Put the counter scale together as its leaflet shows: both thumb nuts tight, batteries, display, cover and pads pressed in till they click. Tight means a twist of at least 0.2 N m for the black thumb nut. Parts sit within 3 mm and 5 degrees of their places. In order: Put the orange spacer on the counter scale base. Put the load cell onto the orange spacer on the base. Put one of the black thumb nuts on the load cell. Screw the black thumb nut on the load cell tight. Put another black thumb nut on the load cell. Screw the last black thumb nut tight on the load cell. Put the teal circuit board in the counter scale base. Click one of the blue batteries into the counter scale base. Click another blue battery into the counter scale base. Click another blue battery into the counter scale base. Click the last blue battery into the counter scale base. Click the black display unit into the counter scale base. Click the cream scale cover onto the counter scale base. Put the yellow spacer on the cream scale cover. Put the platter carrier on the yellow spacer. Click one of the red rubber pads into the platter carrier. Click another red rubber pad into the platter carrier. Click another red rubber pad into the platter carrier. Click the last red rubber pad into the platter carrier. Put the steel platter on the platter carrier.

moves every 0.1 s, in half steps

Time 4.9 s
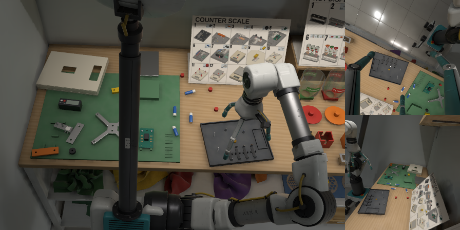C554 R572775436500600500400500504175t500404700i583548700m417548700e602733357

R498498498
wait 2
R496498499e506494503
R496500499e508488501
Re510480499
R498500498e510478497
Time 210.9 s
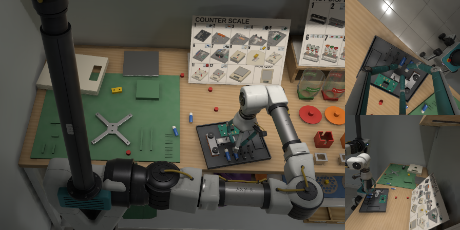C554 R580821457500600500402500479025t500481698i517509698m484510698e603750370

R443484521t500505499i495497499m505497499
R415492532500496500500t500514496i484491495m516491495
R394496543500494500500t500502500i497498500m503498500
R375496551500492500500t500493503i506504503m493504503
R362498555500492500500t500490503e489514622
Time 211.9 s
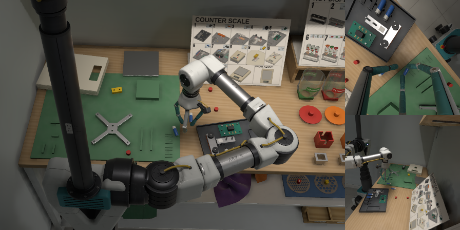C554 R532820476500600499405500470029t500479700i518510699m482511700e595755415

R418526530502496500500
R449536518
R473540507
R490528501e500504500
hold
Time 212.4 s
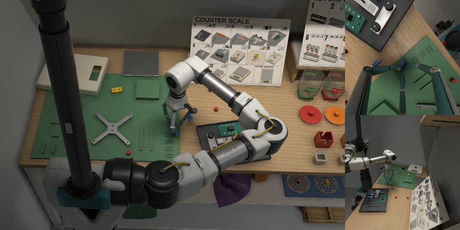C554 R521828480500600500405500468029t500479700i518510699m482511700e590758426

hold
hold
hold
R498512500
R498528500500498500500
R498542498
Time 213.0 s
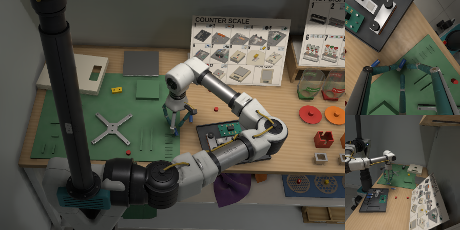C554 R521830480500600500405500468029t500479700i518510699m482511700e590758425

R498544498
R498536498
R498526498
hold
hold
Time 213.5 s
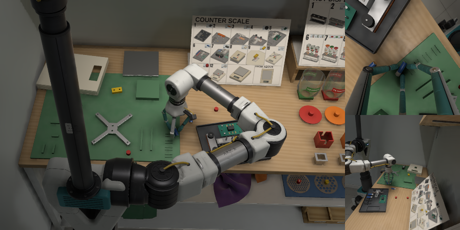C554 R521838480500600500405500467028t500479700i517510699m482511700e590761425

hold
Rt500503500i499499501m503498500
Rt500505500i497498501m505497500
Rt500505500
Rt500505500i496498500m505497500
Rt500506498i493496497m507496497
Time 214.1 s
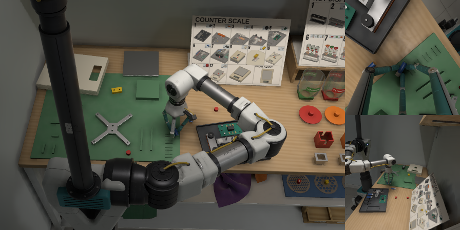C554 R521838480500600500405500467019t500484700i514508700m486508700e590761425

Rt500516493i481488491m519488491
Rt500525489i472482485m528482485
R496492499t500521491i476484488m521485489
R498484502t500523491i473482486m513482492
R498474502t500524490i471481484m513480491
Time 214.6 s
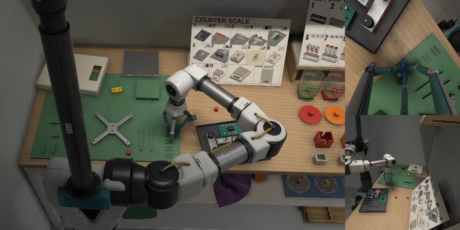C554 R521837480500600500405500467008t500487698i508507697m500508695e590761425

R498468500t500521492i476483487m510482493
R498466498t500516495i484486492m505485496
R498466498t500517494m505484495
R498474498
Ri486486492m506485495
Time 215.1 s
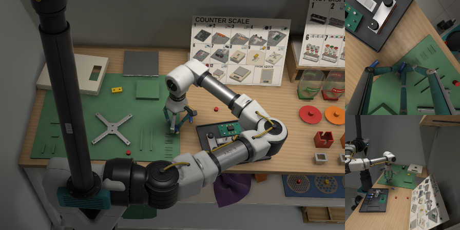C554 R521831480500600500405500467007t500485698i506506697m497506696e590759425

Rt500517494i485489492m512489493
hold
hold
R496476498
R500456498
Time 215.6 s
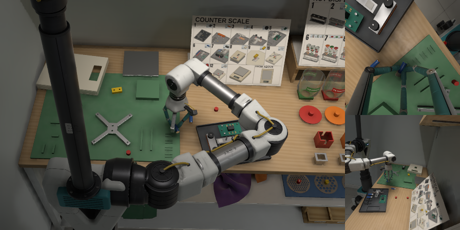C554 R521830480500600500405500467007t500485698i506506697m497506696e590759425

R515440492
R536442484500502500500
R568458472500504500500
R595476464500504500500
R625490453500506500500
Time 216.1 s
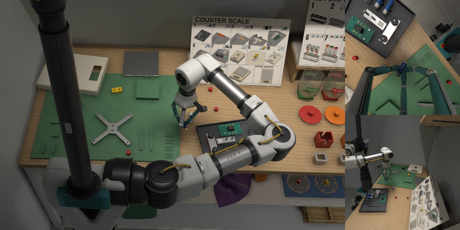C554 R531820477500600500405500469007t500485698i506506697m497506696e595755416

R642494447500506500500
R650496443500506500500
R653496441500506498500
R650496443500506498500
R646498446500506498500
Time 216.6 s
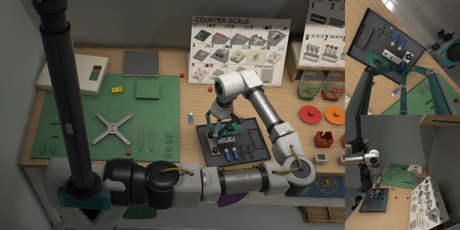C554 R560820467499600501404500473007t500485698i506506697m497506696e603752385

R629502452500506498500
R608512459e500492421
R578534470e499500445
R551554478500502500500
R528562489
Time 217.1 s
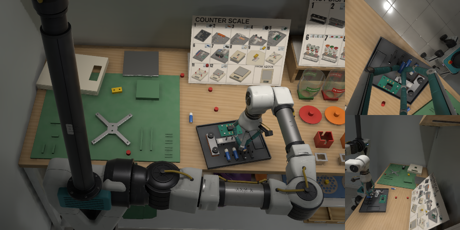C554 R586825458499600501403500476007t500485698i506506697m497506696e603750369

R511554493
R502534498
hold
R496502498502500498500
hold
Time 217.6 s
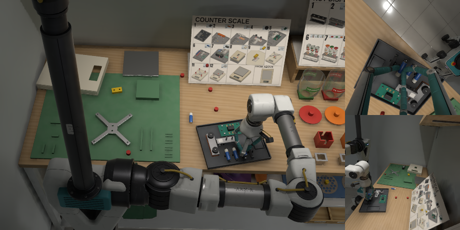C554 R588833457500600501403500477007t500485698i506506697m497506696e603750369

hold
R498500500502504500500
R500502502504508501500
R500506500
R498506498
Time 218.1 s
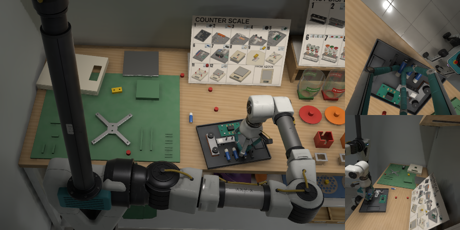C554 R588833457500600503402500480007t500485698i506506697m497506696e603750368

R498508498
R498508500
R498506500
hold
Rt500519493i483487491m514487492
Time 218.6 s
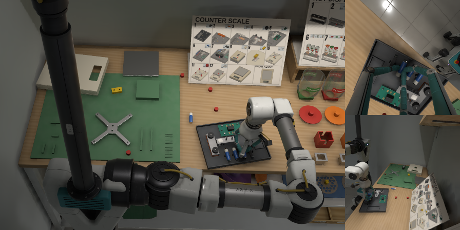C554 R588835457500600503402500480007t500485698i506506697m497506696e603750368

Rt500522492i480485489m517486491
Rt500524491i477484487m520484489
Rt500519493i481487490m516487491
Rt500506498i494495497m506495497
Rt500499500i501500500m499500500
Rt500499500i501500500m498501500
Rt500498500i501501500m498501500
Ri501501500m498501500
Rt500499500
R498492498i501500500
R498484498
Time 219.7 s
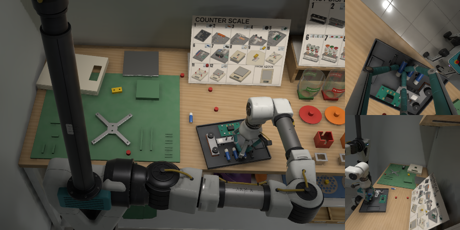C554 R588835457500600503402500480014t500482698i508508697m495508696e603750368

R498474500496498499500t500502500
R500470500494498499500t500501500i504501500m495501501
R500476502t500500501i506501501m492501502
Rt500498501i506501502m492501503
Rm494501503
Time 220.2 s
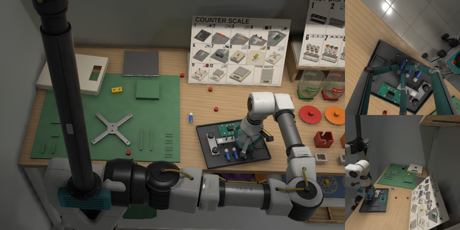C554 R588831458500600500402500479021t500482699i514509699m487509698e603750369

Ri502501501
Rt500499500m498500500
Rt500508500i498498500m502498500
hold
Rt500508500
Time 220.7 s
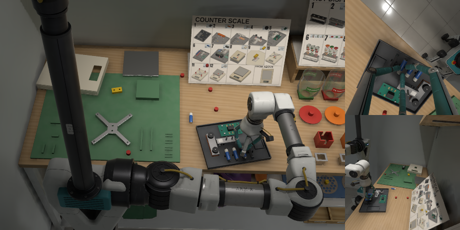C554 R588831458500600500402500479016t500489699i514508699m486508699e603750370

hold
hold
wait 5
R500502498
R502506498
R502510498
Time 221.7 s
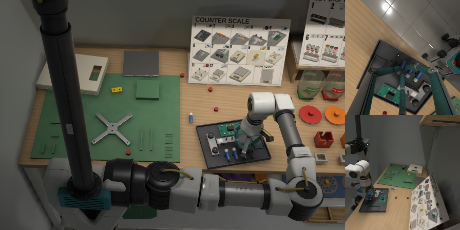C554 R589832458500600500402500479014t500491699i514508699m487508699e603750370

R500510498
R498510498
R498512498m500498500
R498512500m500496500
R498512500m500494500
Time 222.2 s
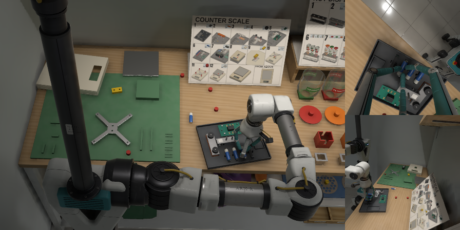C554 R588834458500600500402500479014t500491699i513508699m487509700e603751370

R500512498t500500501i500498501m500493500
R500510498t500501501m499492499
R500510498i500497500
Rt500503500m499491498
hold
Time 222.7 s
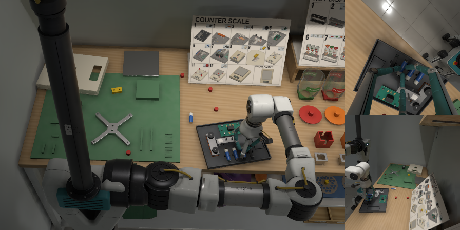C554 R588835458500600501402500479014t500490700i513508700m487508700e603751370

hold
R500494498t500501500i500499500m500499500
R500480498t500499500i500499500m500500501
R500466498i501500500m499500500
R498456498t500498500i502501500m498501500
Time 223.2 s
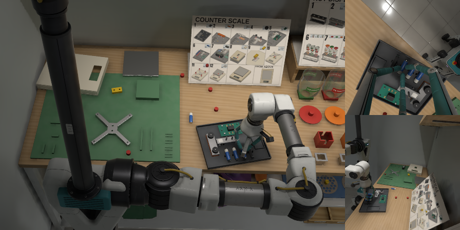C554 R589832458500600500402500479016t500490700i514508700m486509700e603750370

R496454498t500491500i505503500m495503500
R496454499t500487500i509505500m491505500
R496462498t500489499i507504499
R498470498i502501499m497501499
R498482498m501499500
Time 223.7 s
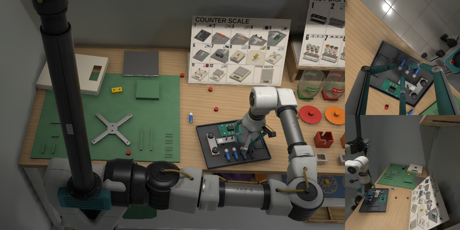C554 R589824458500600500402500479037t500476699i522513699m478513699e603750369

hold
hold
hold
R494486503
R485476508
R467476524500502500500
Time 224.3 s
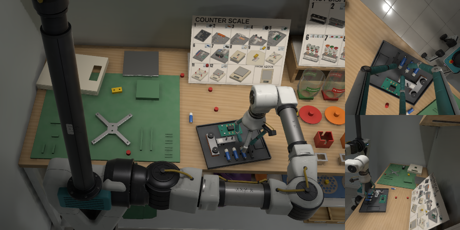C554 R588822458500600500402500479036t500475699i521512699m479512700e603750370

R447484540500506500500
R424492559500510500500
R404496574500512500500
R388498589500512500500
R377498597500514500500e480512641
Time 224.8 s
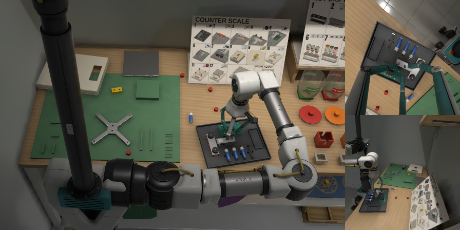C554 R574820469500600500401500485036t500475699i521512699m479512700e603753388

R372498603500514500500
R372496603500516500500
R379498593500514500500
R391502583502514500500
R415518566502510500500
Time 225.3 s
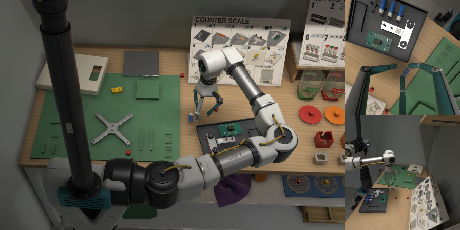C554 R545820493500600499400500496036t500475699i521512699m479512700e594755419

R438536546502508500500
R462548525
R480546512
R492530503
hold
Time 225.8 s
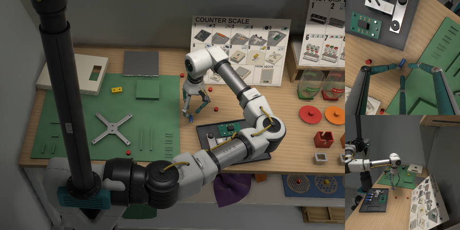C554 R537829499500600500400500500036t500475699i521512699m479512700e589759427

hold
hold
R498498498
R498500498
R498514498
R498528498500502500500
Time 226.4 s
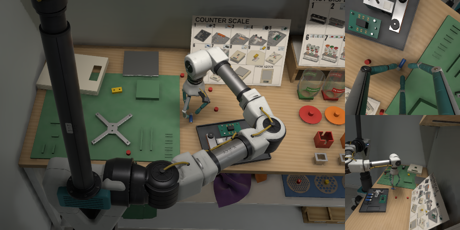C554 R537830500500600500400500500036t500475699i521512699m479512700e589759427

R500542498
R500544498
R498536498
R499526496
R496512498
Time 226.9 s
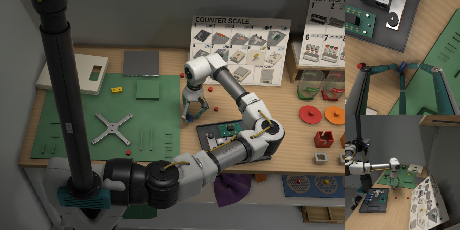C554 R537839499500600500400500501036t500475699i521512699m479512700e589762427

R498504498
Re500494500
hold
hold
hold
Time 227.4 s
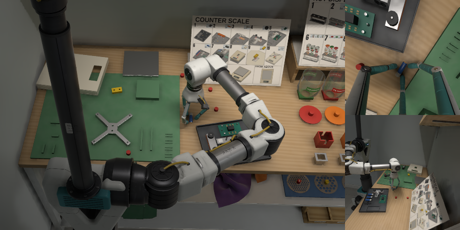C554 R537840499500600500400500501036t500475699i521512699m479512700e589761427

Rt500502500i498499500m503498499
Rt500507500i493496500m508495499
Rt500511500i490494500m510494500
Rt500502500i497498500m502499500
Rt500509497i488493495m512493495
Rt500519493i476486489m524486489
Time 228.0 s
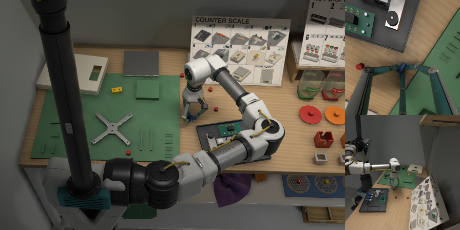C554 R537840499500600500400500501017t500483699i512508698m488507698e589761427

Rt500526489i470482484m530482484
R498492498i477484487m523483487
R498484498t500526490i476483487m524483487
R498474498
R496468498
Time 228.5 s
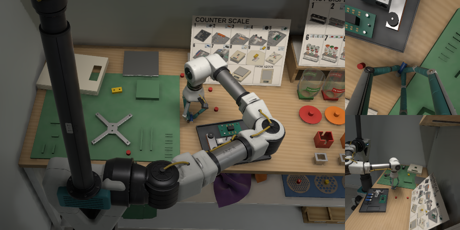C554 R537839499500600500400500501006t500485698i504506696m496506696e589761427

R496466498
R498466500
R498474500
hold
hold
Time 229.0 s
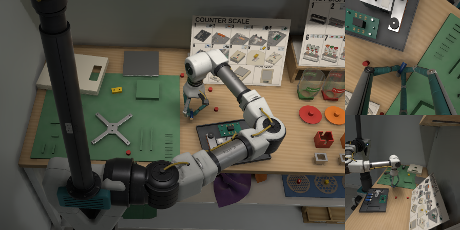C554 R537833499500600500400500501006t500485698i504506696m496506696e589759427

hold
R498476498
R501454496
R511434489
R527434477500498498500
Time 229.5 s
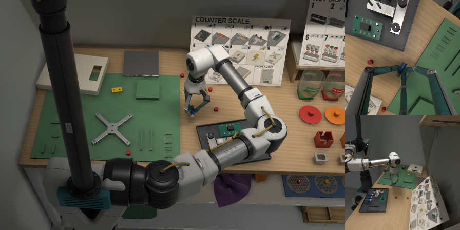C554 R538825499500600500400500501006t500485698i504506696m496506696e590757426

R554448458500494500500
R580468440500490500500
R607484421498488500500
R624492409498488500500
R631496404498486500500
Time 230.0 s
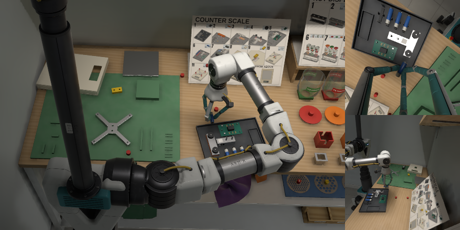C554 R559820484500600500400500493006t500485698i504506696m496506696e598754408

R633496402498486500500
R633496402498486500500
R629498406498486500500
R614502416498488498500
R593510431498490498500
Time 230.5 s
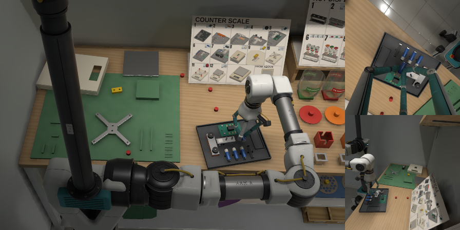C554 R585820466499600499401499484006t500486698i504506696m496506696e603751379

R567532450498492498500
R547554466e501500462
R525562479e501506478
R511556489
R502534496
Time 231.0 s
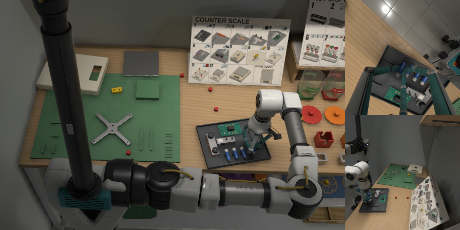C554 R596832459500600498402500480006t500486698i504506696m496506696e603751371

hold
R496502498502498500500
hold
hold
R498498500
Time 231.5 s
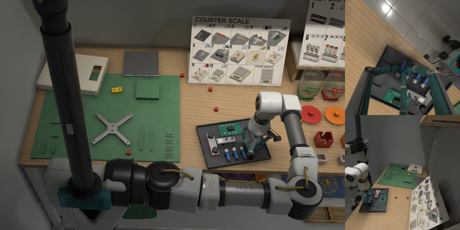C554 R596833459500600499402500479006t500486698i504506696m496506696e603751371

R496502499
R496506499500498500500
R496508499
R498508498
R498508498
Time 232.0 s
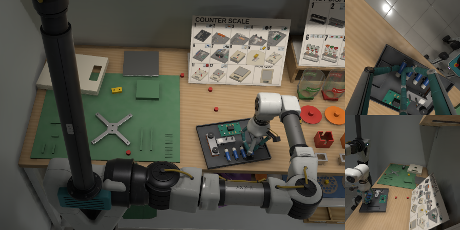C554 R595835459500600499402500479006t500486698i504506696m497506696e603751371

hold
hold
hold
Rt500523491i480485489m520484489
Rt500512496i492492496m507492496
Rt500500501i507500502m492500502
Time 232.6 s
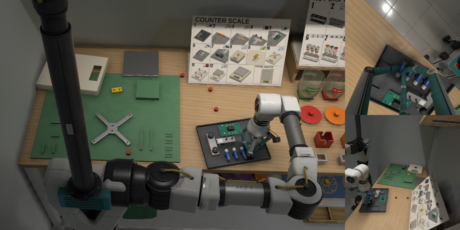C554 R595835459500600499402500479007t500485698i505506696m496506696e603751371

Rt500496502i512504504m487503504
Rt500496502i514504504m486503504
Rt500496501i511503503m488503503
R498496498i503501500m496501500
R498490498i499500500m501500500
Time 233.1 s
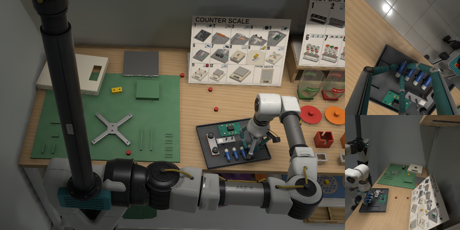C554 R595836459500600499402500479030t500480700i519510700m481510700e603751371

R498480498t500500499i497499499
R500468500502500500500t500501500m502500500
R500468500504500501500
Rt500501500
hold
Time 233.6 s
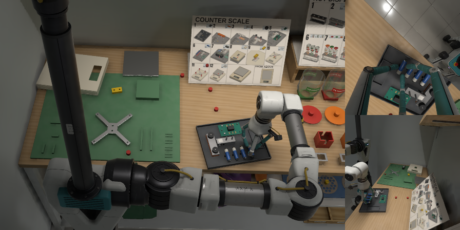C554 R596831459500600501402500479027t500480700i517510699m483510700e603751370

hold
hold
R498496498t500508500i497498500m504498499
hold
Rt500509500m503498500
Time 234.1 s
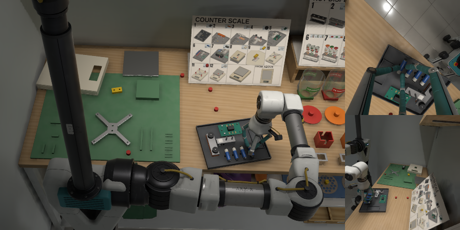C554 R596831459500600501402500479017t500488700i514508699m486508699e603751370

Rt500504500
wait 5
R498502498
R500508500
R502510500
R500510500
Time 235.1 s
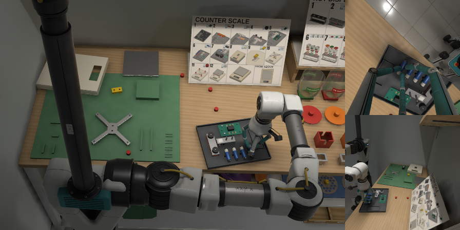C554 R596832459500600501402500479014t500491700i514508699m487508700e603751370

R498508498
R498510498
R498512498i499500501m500498500
R498514498t500501500i499499501
R498514498i499498501m499497500
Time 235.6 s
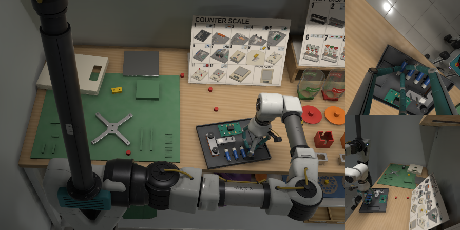C554 R596834459500600501402500479014t500491699i513509700m487509700e603751370

R499512496t500502500i499497500m499496499
Ri499496499m499495499
Rt500503500i500495497
hold
hold
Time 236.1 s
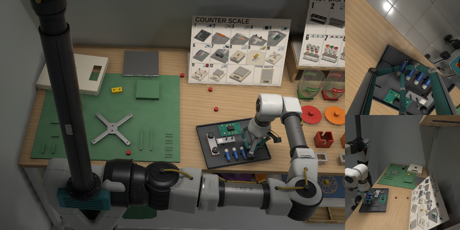C554 R596835459500600501402500479015t500491700i513509699m486509699e603751370

hold
R500494498t500501500i500499501m500499500
R500478498t500501500i500500501
R498466498t500499500i501500500m499500500
R498456498t500498500i501501499m499501500
R496454498t500489500i507504500m494504500
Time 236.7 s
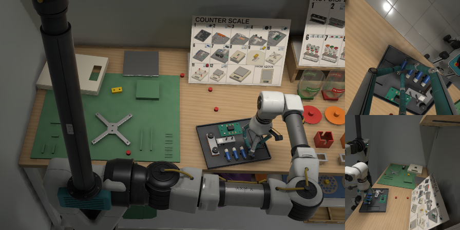C554 R596831459500600501402500479016t500490700i514509699m486509699e603750370

R496454498t500486500i510505501m491505500
R496460498i507503501m494503500
R498470498i502501500m498500500
Ri499499500m501499500
R498492500
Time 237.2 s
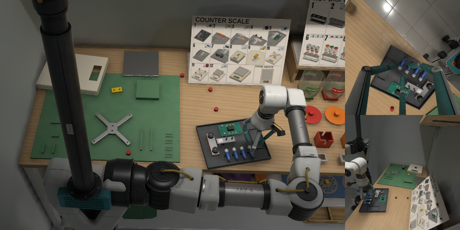C554 R596824459500600501402500479037t500476700i522513700m478512699e603750369

hold
hold
hold
R492486499500498500500t500495500i504503500m495503500
R484476502500496500500t500489500i509505500m491505500
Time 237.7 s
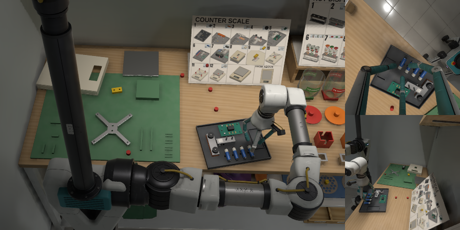C554 R596822459500600501402500478042t500472700i524514700m476514700e603750369

R461474507500492500500t500487500i512507500m488507500
R438484514500488500500
R409494521500484500500i504502500
R386498528500478500500
R363496533500474500500
